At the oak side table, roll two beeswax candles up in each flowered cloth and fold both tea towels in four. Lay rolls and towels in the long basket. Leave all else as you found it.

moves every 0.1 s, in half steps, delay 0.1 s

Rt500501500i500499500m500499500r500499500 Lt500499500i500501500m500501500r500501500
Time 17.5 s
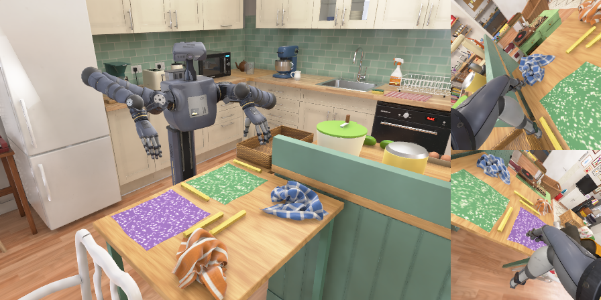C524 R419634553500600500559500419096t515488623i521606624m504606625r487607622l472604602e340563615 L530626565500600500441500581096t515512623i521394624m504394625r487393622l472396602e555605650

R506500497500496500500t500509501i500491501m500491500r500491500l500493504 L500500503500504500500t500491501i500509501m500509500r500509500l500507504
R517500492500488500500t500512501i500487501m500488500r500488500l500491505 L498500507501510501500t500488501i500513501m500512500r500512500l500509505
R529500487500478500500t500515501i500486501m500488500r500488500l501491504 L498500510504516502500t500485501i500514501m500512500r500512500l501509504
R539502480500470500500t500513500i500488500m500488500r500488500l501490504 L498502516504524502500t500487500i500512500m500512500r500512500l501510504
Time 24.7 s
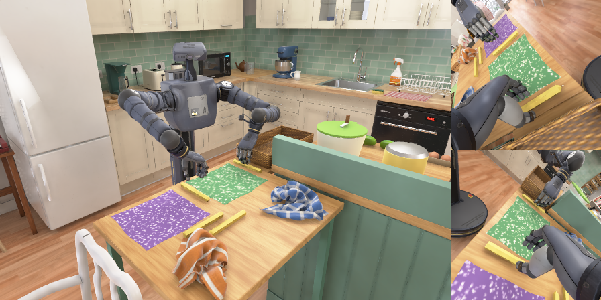C524 R464651529500600499574501567038t515520625i521573625m504573625r488574622l472575609e396580564 L523661589512599512569483570037t515479625i521427626m504427625r488427622l472424609e566628669

R499478501501504499500
R499486501500504500500
R499494501
hold
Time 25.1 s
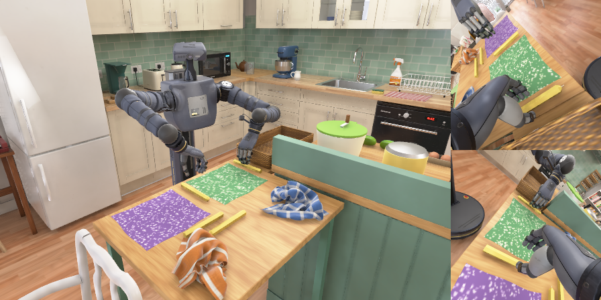C524 R464647530501600500576500564038t515520625i521573625m504573625r487574622l472576609e394579565 L524662589511599511569484570038t515479625i521427626m504427625r488426622l472424609e566629669

hold
R500500500
R497498497
R492494494500502500500
R485488490499506499500
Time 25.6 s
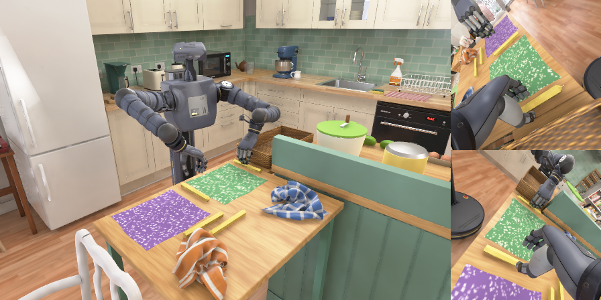C524 R463647529500600500577500564038t515520625i521573625m504573625r487574622l472576609e393579565 L524662589511599511569484570038t515479625i521427626m504427625r488426622l472424609e566629669

R478482485496508498500e480486508
R469476482494510497500e474482511
R464472479493512496500e464486512
R458470476495512494500e459490514
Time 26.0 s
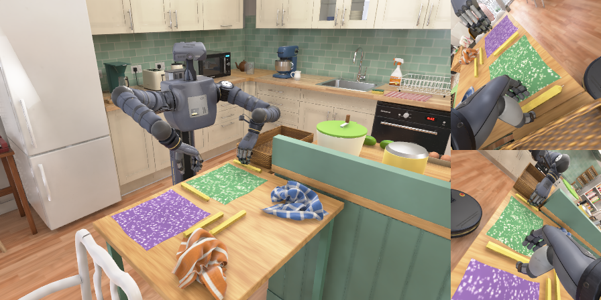C524 R458643526502600496581500559038t515520625i521573625m504573625r487574622l472576609e387576567 L523662589511599511569484570038t515479625i521427626m504427625r488426622l472424609e566629669

R451468474495514494500e456488517
R446466474493518493500e450486523 L499500499
R441466478493520490500e443490524
R437466480495520489500e440496527
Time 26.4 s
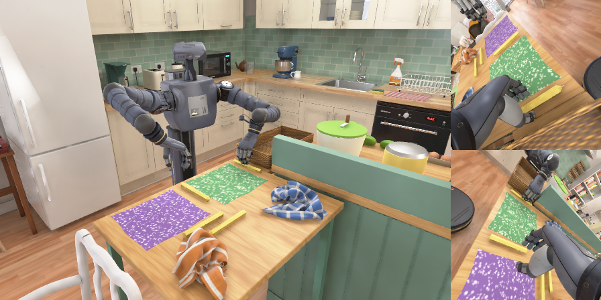C524 R448636520506599491587499550038t515520625i521573625m504573625r488574622l472576609e379574570 L523662589511599511569484570038t515479625i521427626m504427625r488426622l472424609e565629669

R435468481496520487500e440500529
R437474485496520484500e438506531
R440478488498522483500e435516533
R442484494499522482500e437526532
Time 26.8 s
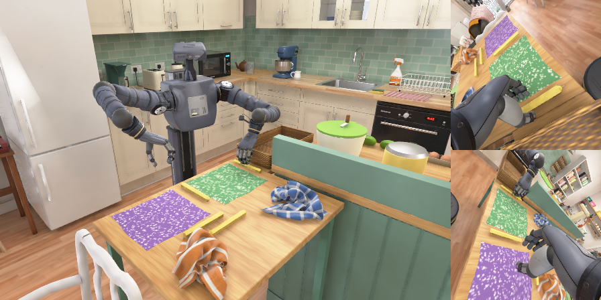C524 R433629516516598485593489534038t515520625i521573625m504573625r487574622l472576609e362575579 L523662588511599511569484570038t515479625i521427626m504427625r488426622l472424609e565629669

R448490497502520479500e440534532
R458496502502518476500e444540531
R469502505504516475500e450550528
R483508508505512473500e458560523
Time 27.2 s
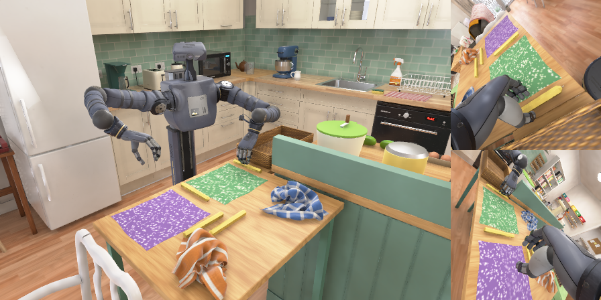C524 R423627516529594483595475521038t515520625i521573625m504573625r487574622l472576609e352581585 L523662588511599511569484570038t515479625i521427626m504427625r488426622l472424609e565628669

R495512510506510472500e467566517
R505518511508506473500e477572511
R512522513508502476500e487574507
R519530515508498482500e497574500 Le500502500
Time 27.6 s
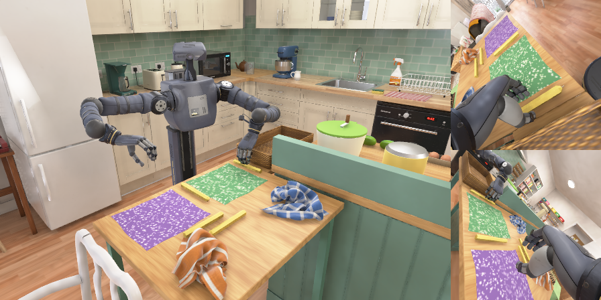C524 R423630518549586485587453512038t515520625i521573625m504573625r487574622l472576609e344600590 L523662589511599511569484570038t515479625i521427626m504427625r488426622l472424609e565628669

R525536515507492487500e509570492
R528544515507488493500e520570484
R535546514504484499500e529568481
R538552514504480504500e538558476
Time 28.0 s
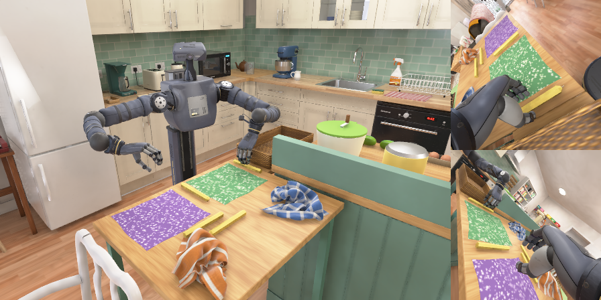C524 R429638522557582493582445515038t515520625i521573625m504573625r487574622l472576609e347616587 L523662589511599511569484570038t515479625i521427626m504427625r488426622l472424609e565629669

R541548514503476509500e546548470
R546544517502476511500e552540465
R552540517501476516500e555530465
R553532516499474517500e559520464
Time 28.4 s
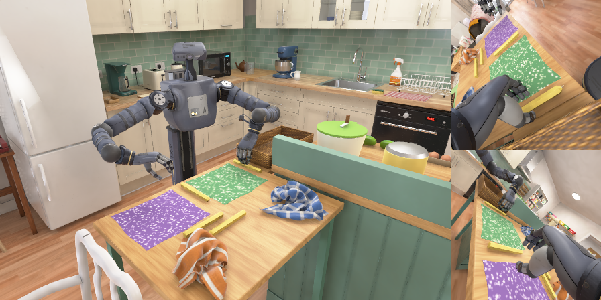C524 R438649525551586505582450528038t515520625i521573625m504573625r488574622l472576609e358625580 L523662588511599511569484570038t515479625i521427626m504427625r488426622l472424609e565629669

R555522514498474518500e563516465
R553516513495476518500e562508466
R549508511494476520500e560496468
R545500510492476521500e562492469
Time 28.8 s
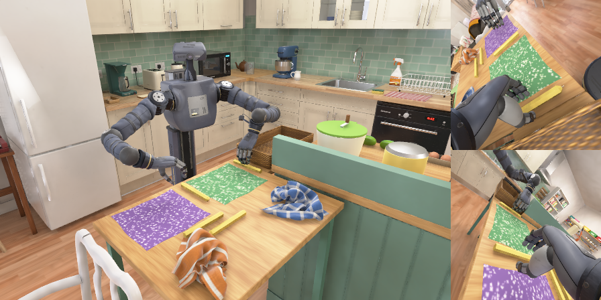C524 R449654528538592511581461543038t515520625i521573625m504573625r488574622l472576609e369627573 L523662588511599511569484570038t515479625i521427626m504427625r488426622l472424609e565629669

R544496508492480521500e559486472
R539494507491482520500e552482476
R532488502488484519500e549478479
R528486501490486518500e544478483
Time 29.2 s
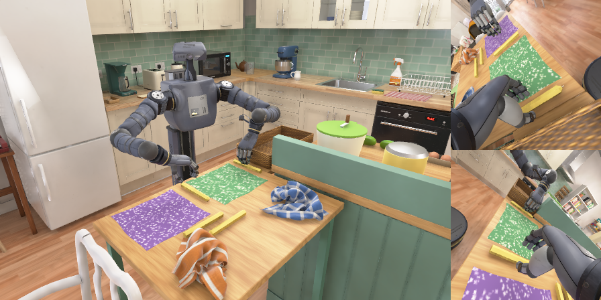C524 R458654530521597511578477558038t515520625i521573625m504573625r487574622l472576609e382624567 L523662588511599511569484570038t515479625i521427626m504427625r488426622l472424609e565629669

R524486502491488517500e542476483
R520486501490490515500
R516484499491492514500
R513486499493494510500
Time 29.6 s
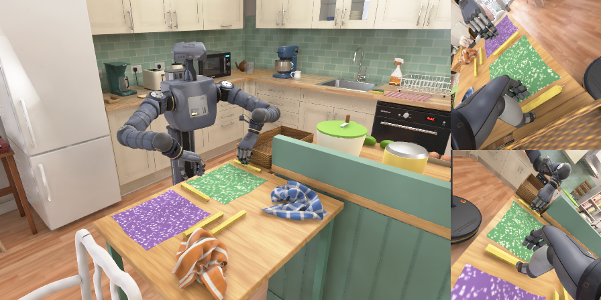C524 R463651529506600504574493567038t515520625i521573625m504573625r487574622l472576609e392619563 L523662589511599511569484570038t515479625i521427626m504427625r488426622l472424609e565629669

R510488499494496508500
R504494499497496506500
R501496499
hold
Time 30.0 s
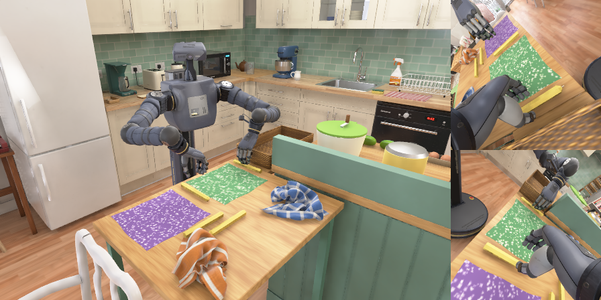C524 R464649529500600500571500570038t515520625i521573625m504573625r488574622l472576609e396617562 L523662589511599511569484570038t515479625i521427626m504427625r488426622l472424609e565629669

hold
hold
R501508501499500501500 L501502501
R501518501 L501506501
R499528501 L499508501
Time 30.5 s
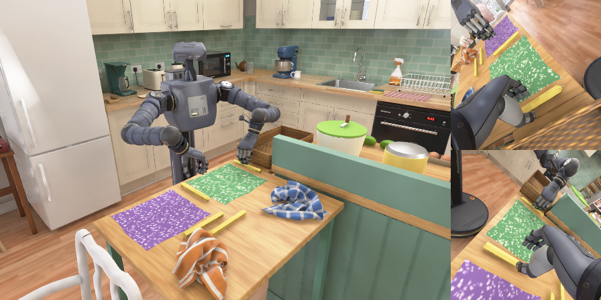C524 R464649529500600500571500570038t515520625i521573625m504573625r487574622l472576609e396617562 L523662589511599511569484570038t515479625i521427626m504427625r488426622l472424609e565629669

R499534501 L499510501
R500538500 L500512500
R500538500 L500512500
R500538500e494506503 L500510500
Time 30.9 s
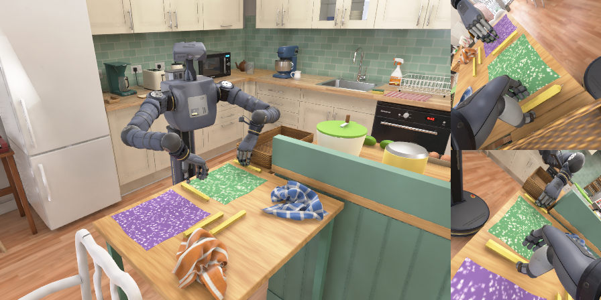C524 R464658529500600500571500570038t515520625i521573625m504573625r487574622l472576609e395621563 L523665589511599511569484570038t515479625i521427626m504427625r488426622l472424609e565630670

R500538500e496510504 L500510500499498501500
R500534500e497514506 L500510500
R501530501 L500510500
R500524500 L500508500
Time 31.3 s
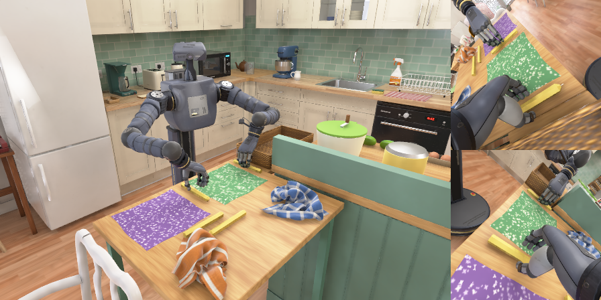C524 R464666529500600500571500570038t515520625i521573625m504573625r487574622l472576609e395623563 L523667589510599511569485571038t515479625i521427626m504427625r488426622l472424609e565632671

R500516500 L499504501
R500508500 L499502501
hold
hold
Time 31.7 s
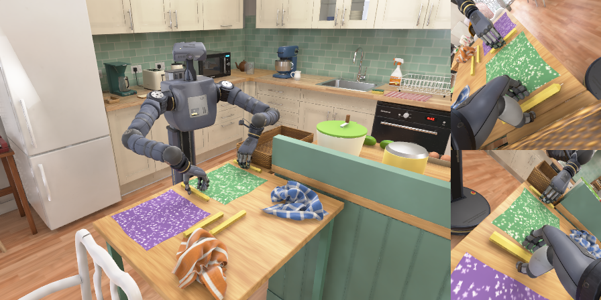C524 R464669529500600500571500570038t515520625i521573625m504573625r488574622l472576609e395624564 L523668589510599511569485571038t515479625i521427626m504427625r488426622l472424609e565632671

Rt500505500i500497500m500496500r500496500l501496500 Lt500494500i500505500m500504500r500505500l500503500
Rt500513500i500489500m500489500r500488500l501489500 Lt500486500i500512500m500512500r500513500l500511500
Rt500513500i500489500m500489500r500488500l500489500 Li500513500m500512500r500513500l500511500
Rt500502499i500494500m500496500r500495500l500495500 Lt500496499i500502499m500501499r500506500
Rt500504498m500500499r500496500l500495500 Lt501492498i500504499m500502499r500505500l501507500
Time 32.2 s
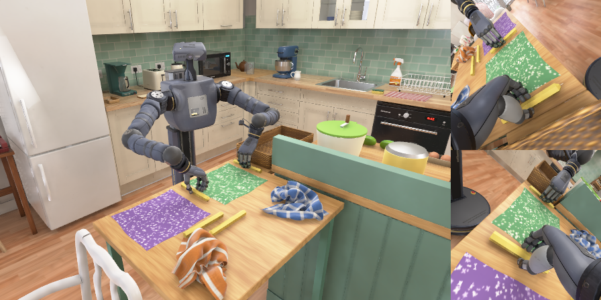C524 R464669529500600500571500570018t515531625i521564625m504563625r487563622l472565610e395624564 L523668589510599511569485571016t515468625i521438626m504437626r487438622l472434610e565632671

Rt500507498i500499499m500500499 Li500504499
Ri500498499m500499500
Rr500498499 Lt500494498r500503499l500502500
Ri500497499m500498500 Lt500493498r500503499
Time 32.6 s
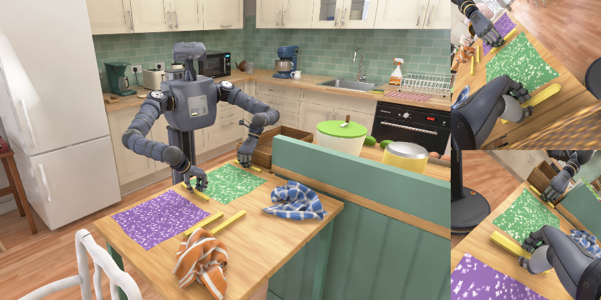C524 R464669529500600500571500570016t515533624i521564625m504564625r487561622l472562610e395624564 L523668589510599511569485571013t515466624i521439625m504438625r487440623l473440610e565632671

Rl500499500 Ll500501500
Rt500505499 Li500504499m500501500
R500498500
R501484501500504500500 L500500500
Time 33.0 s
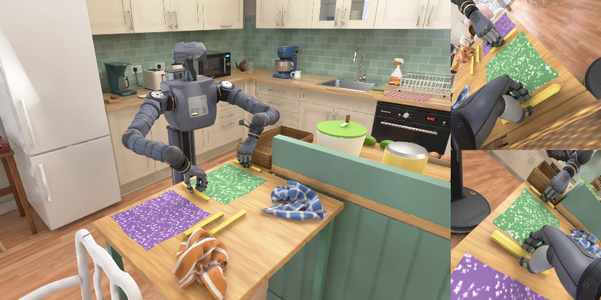C524 R464669529500600500571500570015t515533624i521563625m504563625r487560621l472561610e395624564 L523668589510599511569485571013t515466624i521439625m504438625r487441622l473441610e565632671

R503468503499508499500i500497500m500498500 L500498500
R510462507499516499500t500504499l500501500 L500496500
R517464509500524500500t500504499i500498500m500498500 L500494500m500501500l500501500
R519474512501528499500t500496502i500500501r500501501 L500494500m500502500r501503499
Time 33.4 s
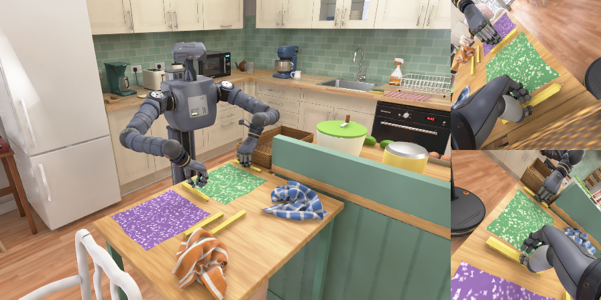C524 R466661530500600499579500561007t515539623i521560625m504561625r487559621l472561610e392622564 L523667589510599511569485571010t515464624i521440625m504439625r487442622l473441610e565632670

R514488509501520499500t500497501i500501500m500499500 Li499503499
Rt500496501i500501500 Li499503499
R500502500i500499500
R500500500t500495501i500502501m500502501r500503500l500503500 L500500500t500498500
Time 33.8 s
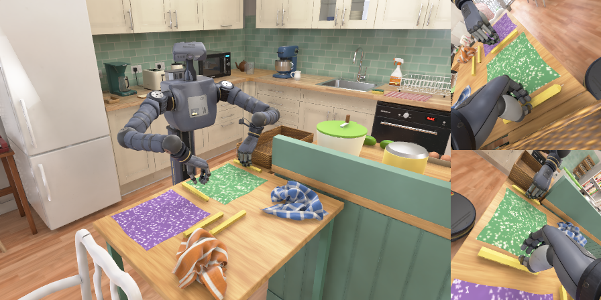C524 R468660531500600500584500554010t515535624i521561625m504560625r487560622l472562610e390623564 L523667589510599511569485571004t515461623i521442624m504440625r488444621l473442610e565631670

R499500499500498500500t500488500i500510500m500511500r500509500l500511500 Lt500501500i500499500m500498500r499497500l499498500
R497500497500496500500t500486500i500513500m500513500r500509499l500512500 Lt500510501i501492501m500493500r499490501l500492500
R494504497500492500500r500510500l500509500 L500500500499500501500t500518501i501486501m500488500r500488500l500487500
R492506494500488500500r500506500l500505499 L500500500497502503500t500517502i500486501m500489501r500486500l500490500
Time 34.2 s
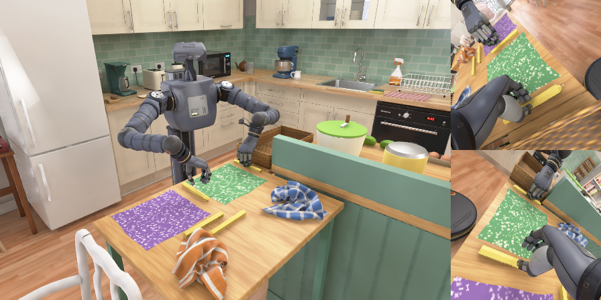C524 R468660531500600500583500555033t515523624i521571625m504571625r487569621l472572610e390623564 L523666589510599511569485571014t515465623i521438625m504436625r487438622l472437610e565631670

R490508493500486500500i500501500 Lt500511501m500493500l500491500
R489510494500486500500 L501498501499500501500l500494500
R492512497500488500500 L501498501497500503500
R493514496499492501500 L500502500
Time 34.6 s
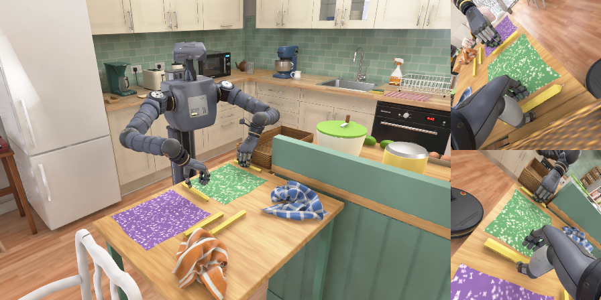C524 R465662529501600500576499564038t515520624i521573625m504573625r487574622l472576609e393623564 L523666589508599509570488571038t515479624i521427626m504427625r487426622l472425610e565632672

R494516497500494503500 L500504500499500501500
R497516500501496501500 L501504499
R499516501500498500500
R500514500 L500502500
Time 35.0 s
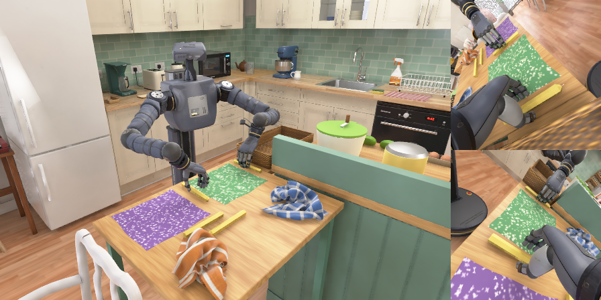C524 R465666529500600500574500567038t515520624i521573625m504573625r487574622l472576609e394624564 L523667588508599508570489571038t515480624i521427626m504426625r487426622l472425610e565633672

R500512500500498500500 L499504501499500501500
R500508500
R500504500
hold
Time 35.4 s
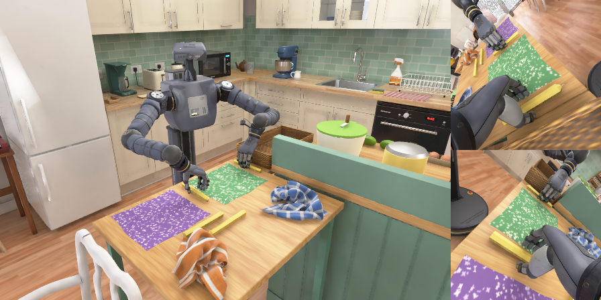C524 R465668529500600500574500568038t515520624i521573625m504573625r487574622l472576609e394625564 L523668588507599507570490571038t515480624i521427626m504426625r487426622l472425610e565633672

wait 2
R500502500
hold
R499504501
R499504501
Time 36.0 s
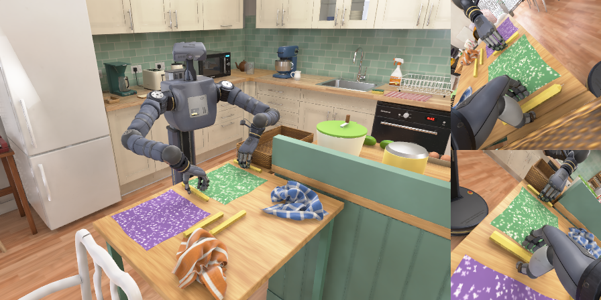C524 R465668529500600500574500568038t515520624i521573625m504573625r487574622l472576609e394625564 L523668588507599507570490571038t515480624i521427626m504426625r487426622l472425610e565633672

R500504500
R500504500
R500504500
R500504500
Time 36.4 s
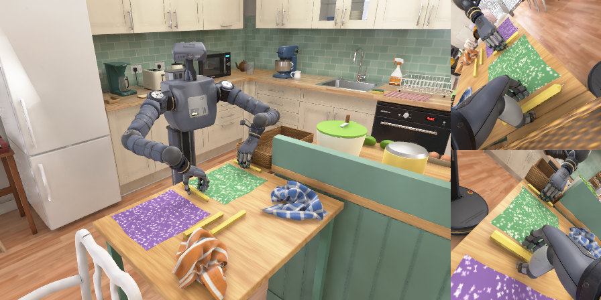C524 R464669529500600500574500568038t515520624i521573625m504573625r487574622l472576609e394626564 L523668588507599507570490571038t515480624i521427626m504426625r487426622l472425610e565633672

hold
R500504503
R499504501
R500504500499502499500
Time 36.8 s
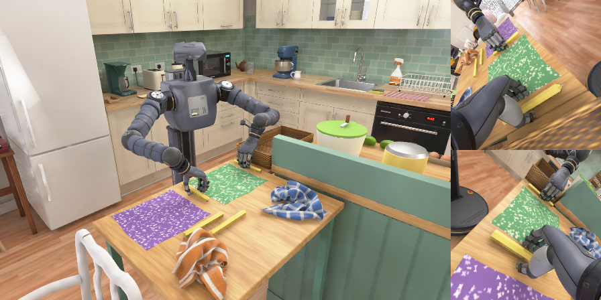C524 R464670529500600500574500568038t515520624i521573625m504573625r487574622l472576609e394626564 L523668588507599507570490571038t515480624i521427626m504426625r487426622l472425610e565633672

R500504500
R500504500500500500500
R500506500
R500508500
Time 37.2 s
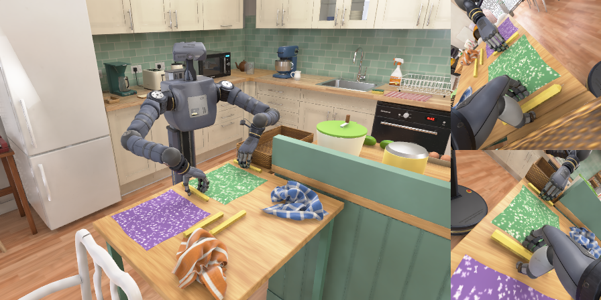C524 R464671529501600500574500567038t515520624i521573625m504573625r487574622l472576609e393626564 L523667588507599507570490571038t515480624i521427626m504426625r487426622l472425610e565633672

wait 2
Rm500501501
L501502499
Ri500501501 L501504499
Rt500501501 L501506499
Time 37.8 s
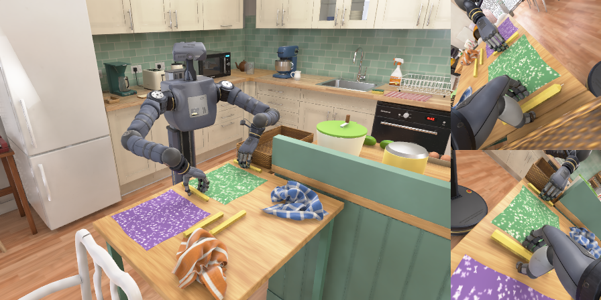C524 R465671529501600500574500567038t515520624i521573625m504573625r487574622l472576609e394626564 L523668588507599507570490571038t515480624i521427626m504426625r487426622l472425610e565633672

L500506500
L500504500
L501504499
Rt500500499m500502500 L501504499
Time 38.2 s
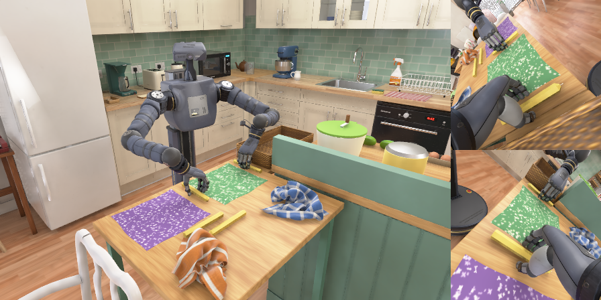C524 R464671529501600500574500567037t515521625i521573626m504573626r487574622l472576609e394626564 L523669589507599507570490571038t515480624i521427626m504426625r487426622l472425610e565634673

L499504499
Ri499501500 L499504499
L500506497
Ri500502500 L501506499
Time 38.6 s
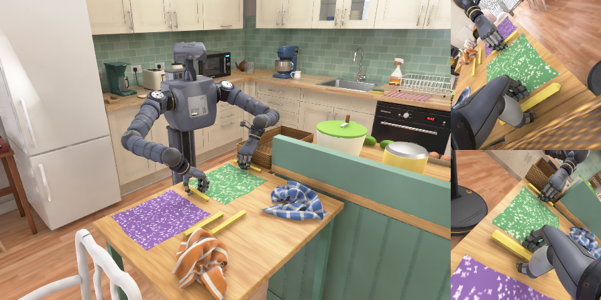C524 R464671529501600500574499567038t515521624i521573626m504574625r487574622l472576609e394626564 L523670588507599507570490571038t515480624i521427625m504426625r487426622l472425610e565634673

hold
Rm500500501 L501506499501500499500
L501508499
R501502499500500500500 L501500499500500500500
Li501499500
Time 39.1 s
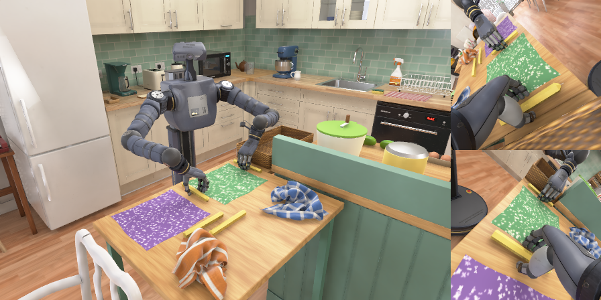C524 R464671529501600500574499567038t515521624i521574625m504574625r487574622l472576609e394626564 L523670588507599507570490571038t515480624i521427625m504426625r487426622l472425610e565634673

hold
Ri500499500m500499500
Rm499500500
Rm500499500 Li499500500
R499502499m501500500
R497500497500500503500m501500500 L501500501
